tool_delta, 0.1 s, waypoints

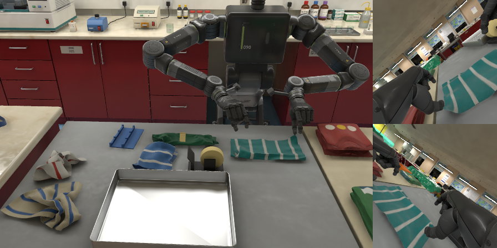R 209 629 1050, 26 80 -54, 34 -60 -72, 43, tips 15 7 124, 15 87 126, 7 44 74, -10 41 66, -22 39 59. L 433 651 1053, -2 82 -57, 4 57 82, 33, tips 15 -13 124, 15 -80 126, 6 -44 74, -10 -41 66, -22 -39 59. Base. Camera 1520, 0 51 86, 100 0 0

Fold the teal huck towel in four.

R502509504499510487502t500498500i500501500m500500500r500500500l500500499 L499500500500500500499t500500500i500500500m500500499r500500499l500500500 B500500500
